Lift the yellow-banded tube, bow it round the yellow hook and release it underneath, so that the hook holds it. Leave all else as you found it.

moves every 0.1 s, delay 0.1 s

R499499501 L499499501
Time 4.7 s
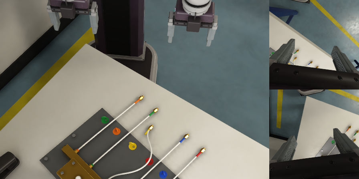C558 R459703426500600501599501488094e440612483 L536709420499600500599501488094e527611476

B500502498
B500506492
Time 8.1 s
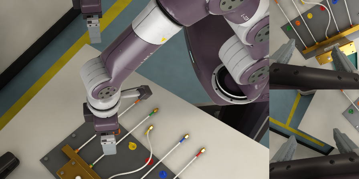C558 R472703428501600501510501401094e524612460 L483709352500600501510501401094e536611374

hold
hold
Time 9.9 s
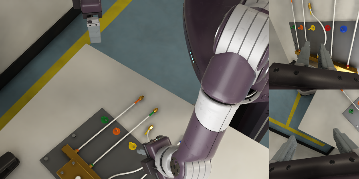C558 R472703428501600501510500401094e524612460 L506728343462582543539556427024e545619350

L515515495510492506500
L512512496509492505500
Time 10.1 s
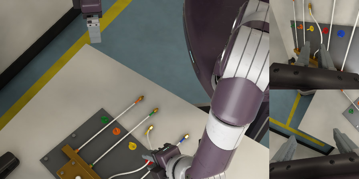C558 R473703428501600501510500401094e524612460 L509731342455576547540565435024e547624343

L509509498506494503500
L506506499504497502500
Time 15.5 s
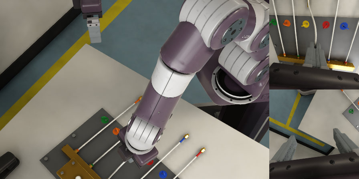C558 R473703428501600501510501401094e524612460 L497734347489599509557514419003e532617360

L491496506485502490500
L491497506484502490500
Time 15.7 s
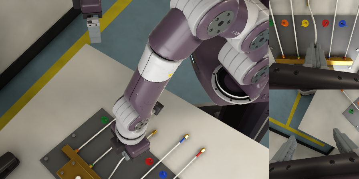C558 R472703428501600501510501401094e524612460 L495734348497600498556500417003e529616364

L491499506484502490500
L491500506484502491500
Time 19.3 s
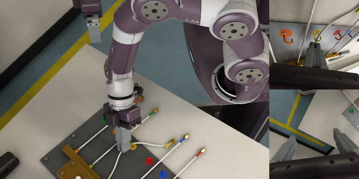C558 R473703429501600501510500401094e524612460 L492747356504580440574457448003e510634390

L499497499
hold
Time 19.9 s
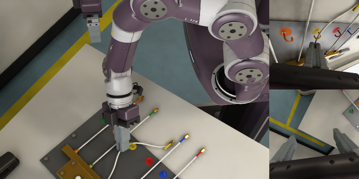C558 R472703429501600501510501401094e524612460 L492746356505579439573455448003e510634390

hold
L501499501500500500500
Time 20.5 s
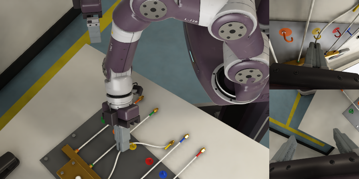C558 R473703428501600501510501401094e524612460 L492746356505579438573455448003e510634390

hold
hold
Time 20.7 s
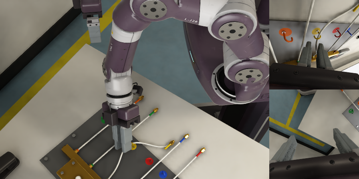C558 R473703429501600501510501401094e524612460 L492746356505579438573455449024e510634390

hold
hold
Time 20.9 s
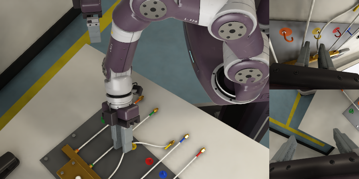C558 R472703429501600501510500401094e524612460 L492746356505579438573455448024e510634390

L500495503500501500500
L498487507500501500526
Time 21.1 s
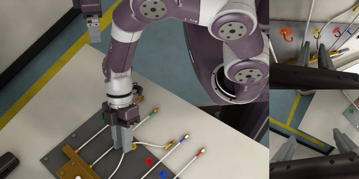C558 R472703429501600501510501401094e524612460 L492746356505579438573455448024e510634390

L499477512502500502500
L500467519505500506539
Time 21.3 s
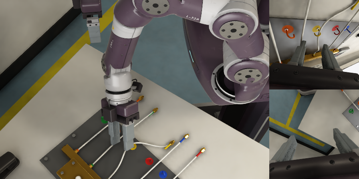C558 R472703429501600501510501401094e524612460 L491740359504579439573456447050e513630392

L505461521507500510500
L511460520508500512515
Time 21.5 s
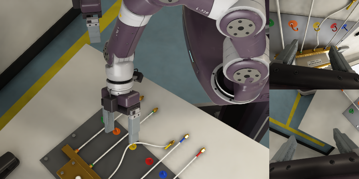C558 R472703429501600501510501401094e524612460 L491734363499582442575462445080e517626392

L512465517508500510500
L510476512506499506500
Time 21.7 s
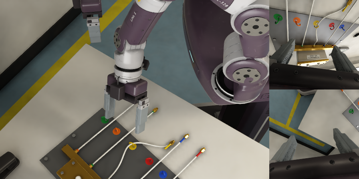C558 R473703429501600501510500401094e524612460 L494726367491585447578473443094e529617392

L506487507503499504500
hold
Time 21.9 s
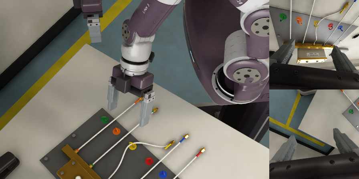C558 R473703429501600501510501401094e524612460 L495721369487586451579478442094e537613391

L501499500
L501499500
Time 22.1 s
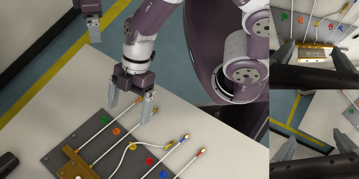C558 R472703429501600501510500401094e524612460 L495721369487586451579479442094e538612391

hold
hold
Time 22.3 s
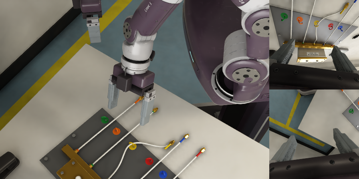C558 R472703429501600501510500401094e524612460 L495721369487586451579479443094e538612391

hold
hold
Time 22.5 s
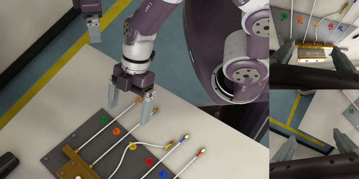C558 R472703429501600501510500401094e524612460 L495721369487586451579479443094e538612391

hold
hold
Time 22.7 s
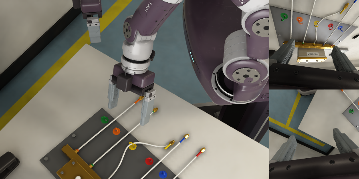C558 R472703429501600501510500401094e524612460 L495721369487586451579479443094e538612391

hold
hold
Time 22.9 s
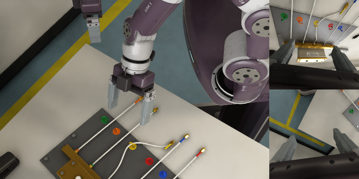C558 R472703429501600501510500401094e524612460 L495721369487586451579479443094e538612391

done
